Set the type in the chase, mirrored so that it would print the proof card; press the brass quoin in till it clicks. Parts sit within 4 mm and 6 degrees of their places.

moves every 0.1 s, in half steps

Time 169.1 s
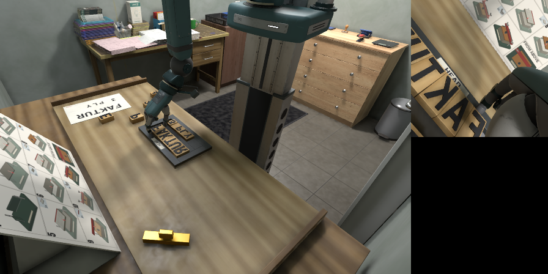C538 R460621416491599509429500429033t514512625i515575626m507545564e484480436

R500496500t500495500i500505500
R500494500t500494500i500510500m500499504
R500490500t501498500i500507500m500500506
R502478489497498505500t501501500m500500506
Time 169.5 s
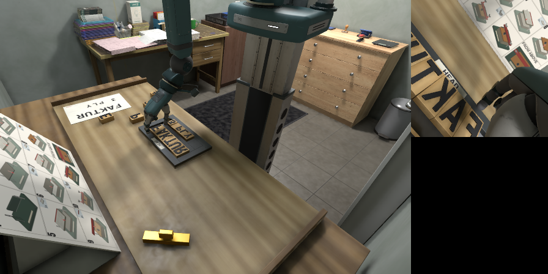C538 R460619416491599509429500429042t514507625i515584626m507544568e484479436

R505470475492492512500t501503500m500500506
R510474446484484528500m500499505
R517482419474478538500
R522488394472474541500
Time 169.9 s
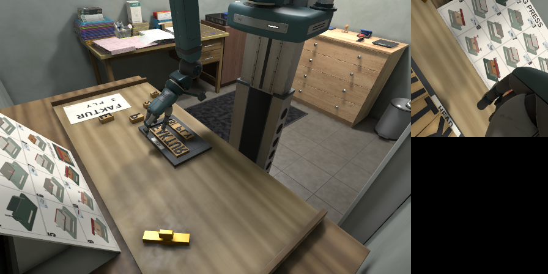C538 R462614402470595493441475423039t515510625i515584626m507543574e488480430

R525490379473470540500
R528494371475470534500
R529496369480472525500
R530498368490474518500
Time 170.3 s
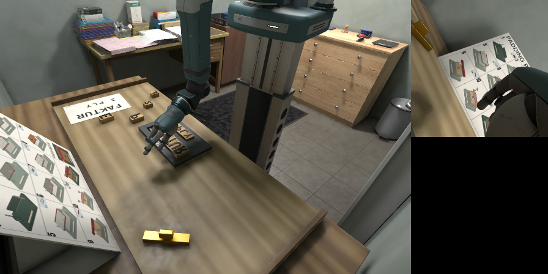C538 R465612378454584473464454419039t515510625i515584626m507543574e497491418

R532500365500474510500
R535502364511476502500
R538504363519476496500
R540506365528478490500
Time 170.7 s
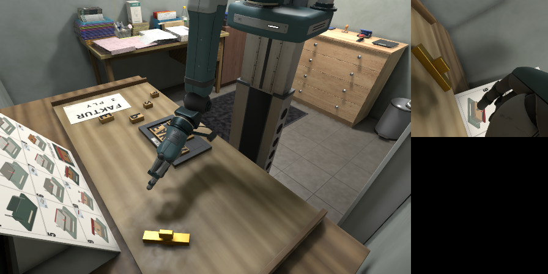C538 R473613345458586471483461410039t515510625i515584626m507543574e508493410

R540508365536478486500
R539510376543480483500
R536510391545484485500
R528506420535488488500
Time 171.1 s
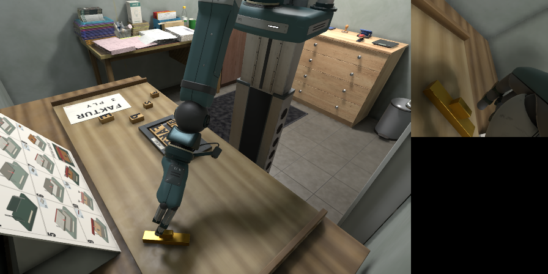C538 R480615321470595494493492401039t515510625i515584626m507543574e516497405

R521504449523492491500
R511502476512496496500
hold
R503500499
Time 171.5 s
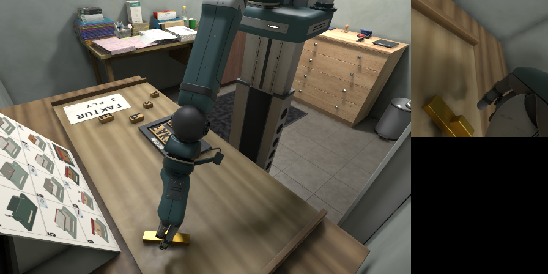C538 R482616317473596502495500400039t515510625i515584626m507543574e518503404

hold
hold
R500500500
R510504500499500497500t500503500i500496500
R529512503501500496500
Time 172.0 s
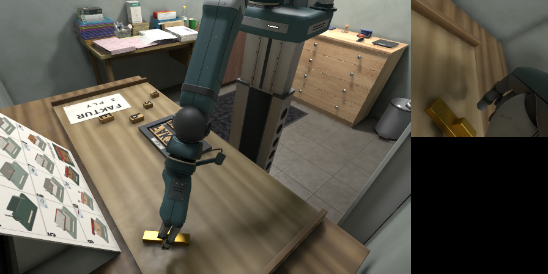C538 R484617317474597501495500400037t515511625i515582626m507543574e519503404

R541524504499500494500t500503500i500495500
R541532504499500494500t500503500i500496500
R530534509t500503500
R514528515499496502500t500504500i500498500
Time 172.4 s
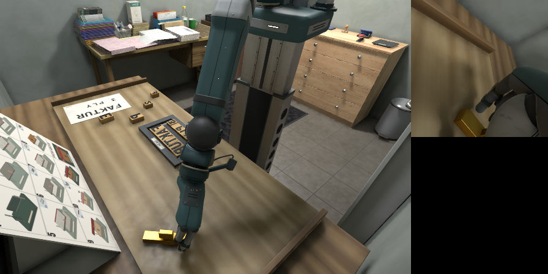C538 R492623318476597501496500400031t515514625i515578626m507543574e522506403

R504518522499488512500t500502500i500496500
R502508526500476522500t500506499i501493499m500500497
R501504530499472526500t500501500i500499500m499500500
R500502536499476523500
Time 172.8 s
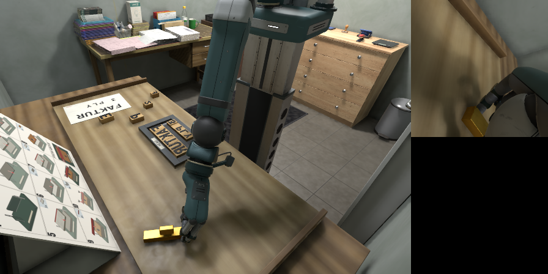C538 R492625324462592495512500401026t515518624i515575625m506543573e522504403

R495500543499486516500i500504500m500500502
R492500548499496509500
R487500547501502503500
R483500546500506500500
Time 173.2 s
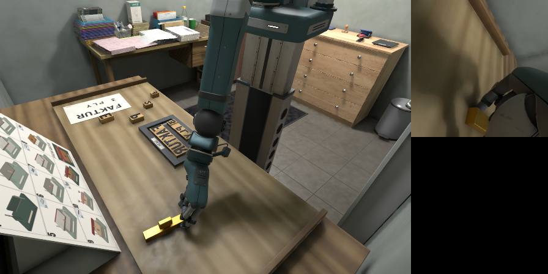C538 R490625334457590493515500401029t515517625i515578625m506543574e520499403

R480498540500506500500i500499500
R482498529
R488490514500502500500i500498500
R495476504
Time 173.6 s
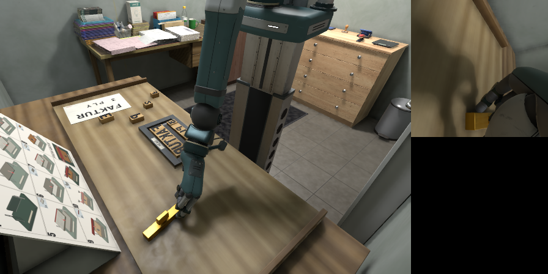C538 R487624339456590494512500401029t515517625i515578625m506543574e518495405

R495456497501504496500
R492434494498512489500
R482434488495526479500
R472460481492542466500
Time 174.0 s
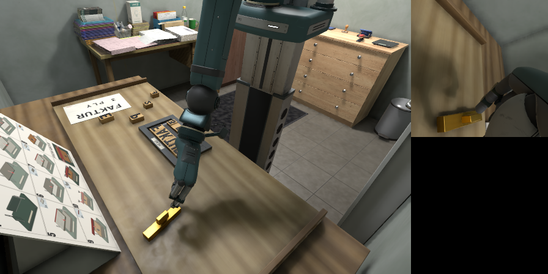C538 R485611337466594497498496400028t515517625i515577625m506543574e517485407

R465484476489552459500
R464496478489554459500
R464500478489554459500
R466504479488554460500
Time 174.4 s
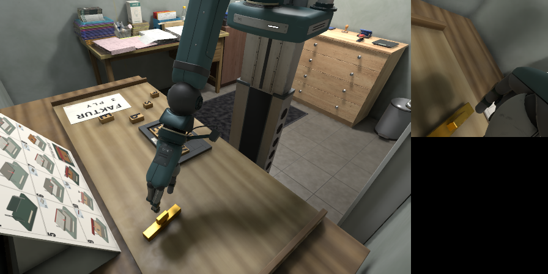C538 R478611332497600497457496410028t515517625i515577625m506543574e513488408

R470508484489548466500
R475506487491536474500
R486504493494522484500
R494502498497510493500
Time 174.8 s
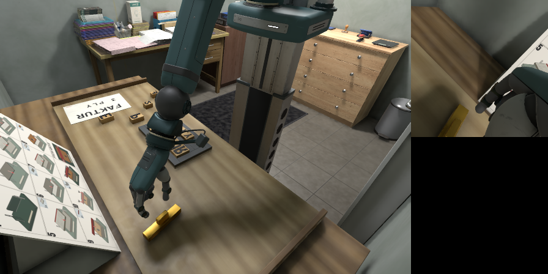C538 R475612329511599491437500422028t515517625i515577625m506543574e511492408

hold
hold
hold
R508518496498500499500t500505500i500495500
R518534491
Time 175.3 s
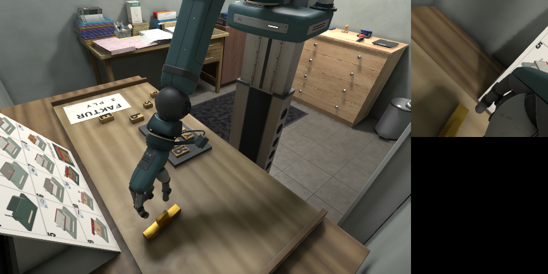C538 R475612329512599491436500423028t515517625i515577625m506543574e511494408

R518542491498500499500t500505500
R512538493497500501500t500505500i500496500
R504524498t500505500i500496500
Rt500505500i500496500
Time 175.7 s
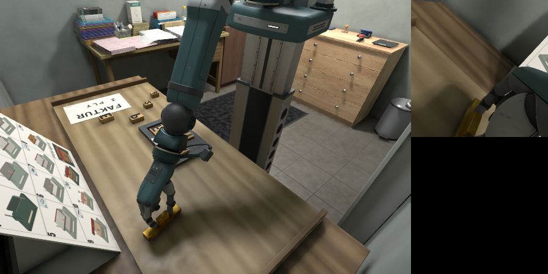C538 R478621327513599489436500423019t515523625i515571625m506543574e512501407

R502500501500500500500t500501500i500496500
Rt500501499i499500500
R500500500t500505499i500496499m500500499
Rt501510498i501492498m500500497
hold
Rm500500497
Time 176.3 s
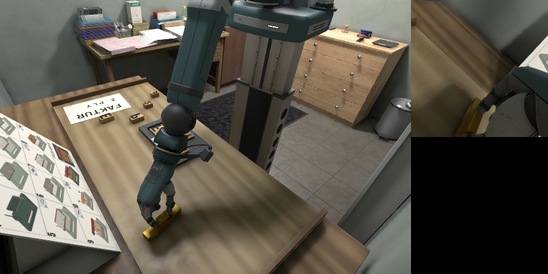C538 R478621327513599489436500423015t515526624i515568625m507543572e512501407

Rt500508498m500500497
R500500500502498501500m500500497
R501500498505488506500m500500497
R502500497510478514500
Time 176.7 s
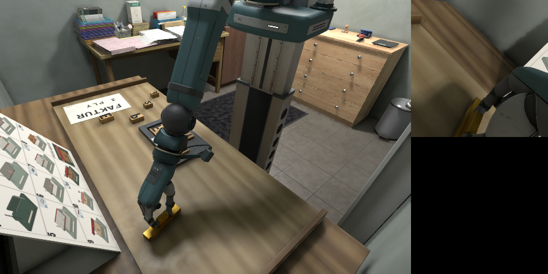C538 R478621327510599493441500419015t515526624i515568625m507543568e512501407

R502500497512468521500i501492498m500500497
R504500498513462523500
R507500497514460526500m500500497
R507500497511458527500
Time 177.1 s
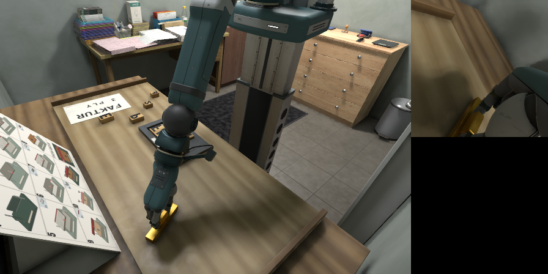C538 R478621327492600502466500406015t517526624i515568625m507543565e513502406

R508500498510460528500
R507498500507462529500t498507499m500501498
R506486502505468525500
R503466502501476520500
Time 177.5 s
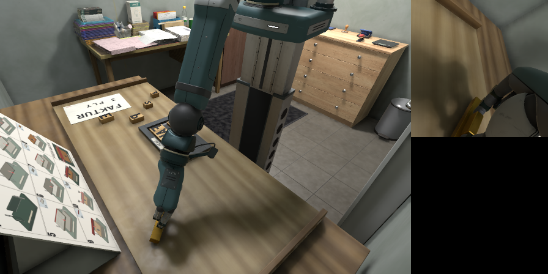C538 R479619327472596502492500400016t515526625i515568625m507544563e515500406

R495442514495488514500
R485430533489502509500
R466448571473512511500
R451476607460520516500
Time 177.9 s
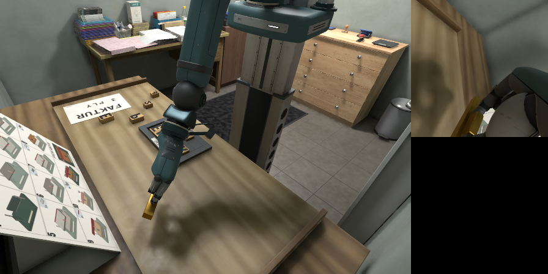C538 R474607338463592489490484402016t515526625i515568625m507544563e513485409

R444490627461522517500
R447492631467524516500
R449494630475524512500
R454496634480526508500
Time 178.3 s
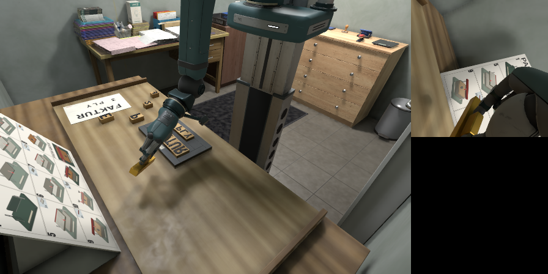C538 R463605364451584477476461411016t515525625i515568625m507544563e503484415

R459498634488526504500
R465500636494526498500
R474502637500526493500
R481504637506528487500
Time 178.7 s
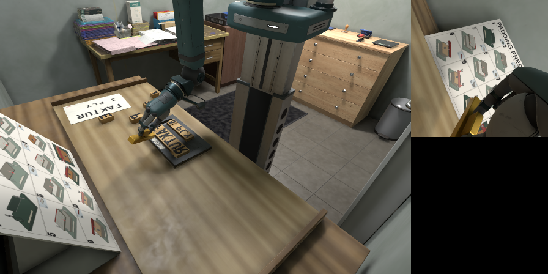C538 R457605393449585483458459419016t515525625i515568625m507544563e492483425

R487510636512528479500
R493516634516528472500
R498522623520528468500
R502526606520526463500
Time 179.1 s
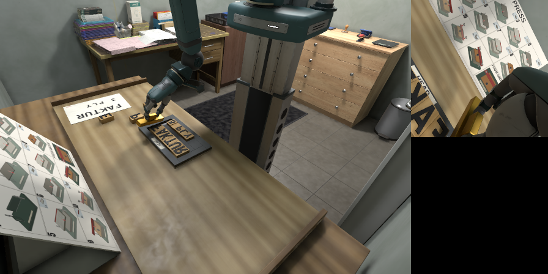C538 R457609421467594502436479426016t515525625i515568625m507544563e484478437

R503522580517520468500
R501514554512512479500
R500506529507506490500t501509498i501493499m500501500
R499502512
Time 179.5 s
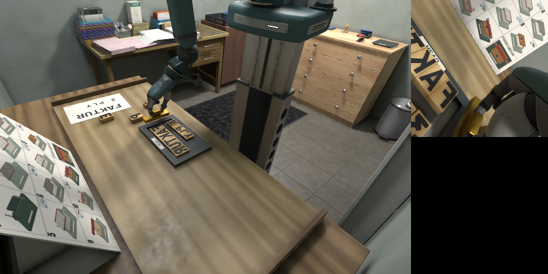C538 R458612430480597511429493430016t515526625i515568625m507545563e481474444

R499500504501502498500
R499500502
hold
hold
hold
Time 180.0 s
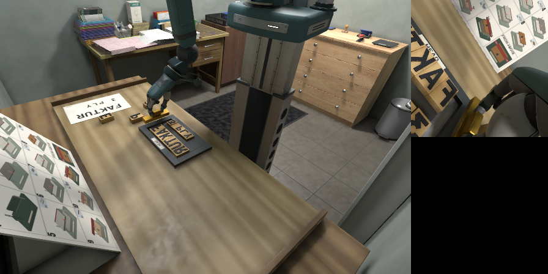C538 R458612431480597512428494431016t515526625i515569625m507545563e481474444

R505502496497504498500i501491498
R507506493492508494500t501509498
R510508492490510493500
R510508492493510493500
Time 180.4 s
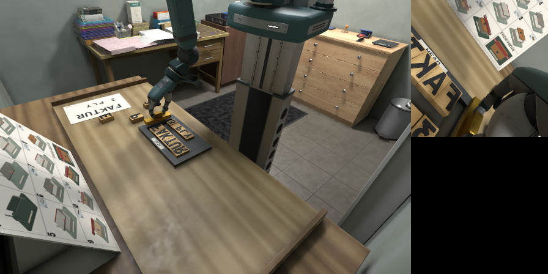C538 R460614429485599508424493435016t515526625i515568625m507545563e481475443

R510504490495506494500
R509502487497502498500
R508500488498500499500
R508500491498500499500
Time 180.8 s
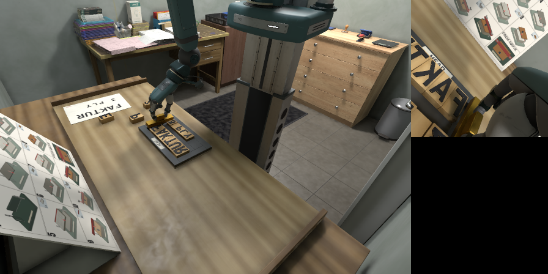C538 R462615427488599505423494437016t515526625i515568625m507545563e482476441

R505504496
R502508501
R499510502501500498500
R496512502502500497500
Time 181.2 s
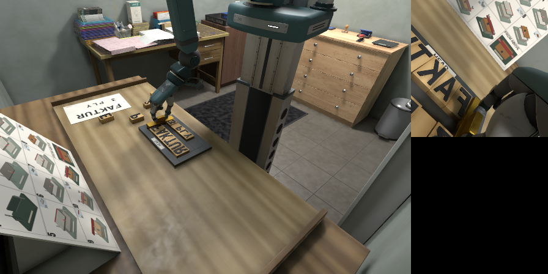C538 R462617427488599506423495437016t515526625i515568625m507545563e481478441

R496512502503500495500
R496512502505500493500
R496508502
hold
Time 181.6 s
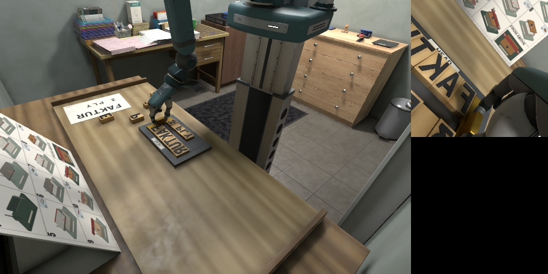C538 R462619427492599508423499437016t515526624i516568625m507545563e481479441

hold
hold
R500500500t501517495i502483495m500499501
R500504500t503527490i504473490
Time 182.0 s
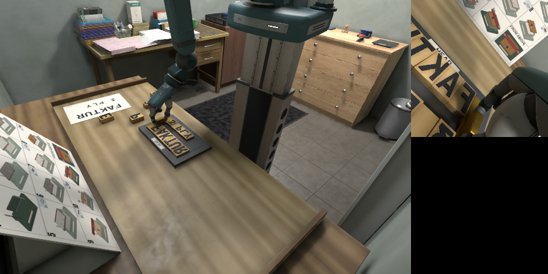C538 R462619427492599508423498437015t515527624i516568625m507545563e481479441

R499510502t503531488i504469487
R499514502t504532488i505469487
R500520500m500501499
R502526497
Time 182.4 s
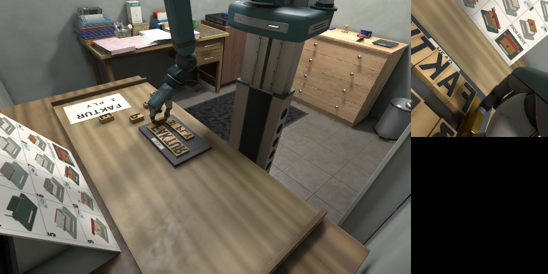C538 R461620427492599508422498437014t515528624i515568625m507544564e480480441

R500530500t503531488i505469488
R499534502
hold
hold
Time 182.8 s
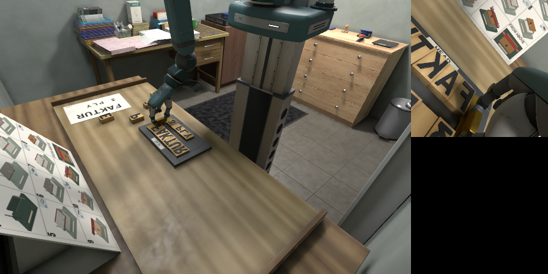C538 R461620428492599507422498438014t517527624i520567625m507545563e480480441

hold
R504522498t501529490i500472489
R504510498t500522493i498479493
R504504498t500517495i498484495
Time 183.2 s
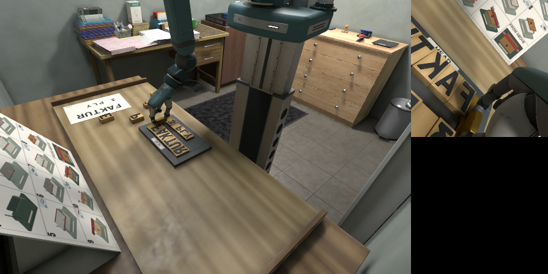C538 R461620427492599508422499437014t516527624i517568625m507545563e480479441

R503498499t500513497i498487497
R500492500t501511498i501489498
R500490500t501509498i501490498
Rt501508498i501491498
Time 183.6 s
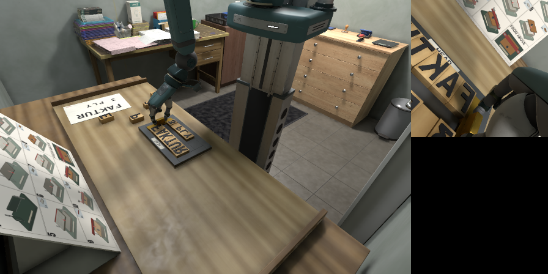C538 R461619427492599508422499437016t515526624i516568626m507545563e481479441

Ri501492498
Rt500507498i501493498m500500501
Rt500506499m500499501
Rt499505499i500495499
Rt500502500i500498500m500500499
R500496500t500499500i500501500
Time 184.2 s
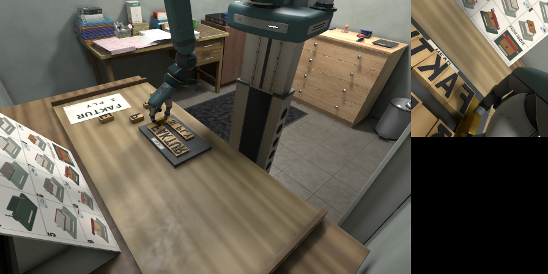C538 R461619427492599508422498437017t515525625i516569626m507545564e481478441

R500494500t500497500i500503500
Rt500495500i500505500
R502496501t500491500i500509500m500499505
R502490501t500493500i500506500m500499506
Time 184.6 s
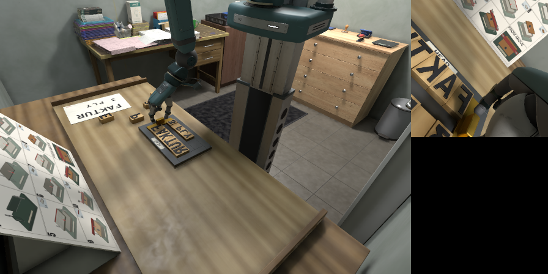C538 R462617427492599508422498437024t515520625i516574626m507545563e481477441

R499470502t500496500m500500506
R498450506499502502500m500500506
R496430524494508508500m500500505
R491418545487516515500i499500500m500499504
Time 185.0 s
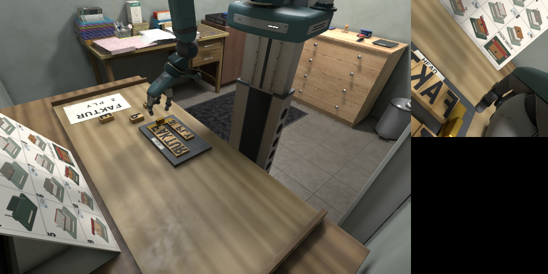C538 R461607429489599506421495439030t515516625i516578626m507544572e483468445

R484426576478528529500m500500503
R477440601472538537500
R476450605473538540500
R478456596476536539500
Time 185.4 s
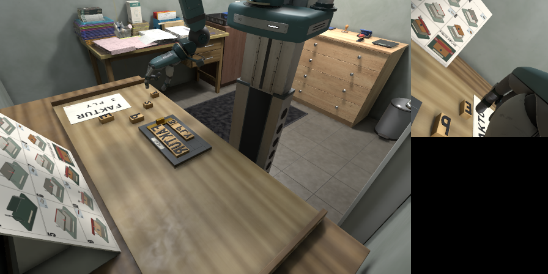C538 R456593447466594494414466463030t515516625i515578626m507544574e478467458

R483468574483526532500
R489480551490518522500
R495490528497510512500
R498498511499504504500
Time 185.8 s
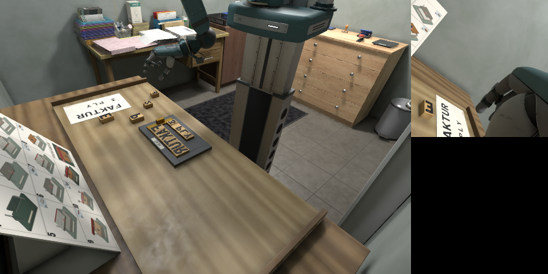C538 R453587458450586492417449478030t515516625i515578626m507544574e473473466

hold
hold
hold
hold
